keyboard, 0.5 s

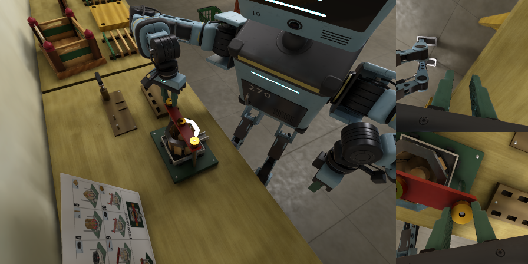R -86 559 577, -1 100 0, -87 0 50, 28. L 363 584 269, 0 100 0, -68 0 -73, 24. Base. Camera 1566, 2 79 61, 100 -3 0

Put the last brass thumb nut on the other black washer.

R> e45 l1 x28
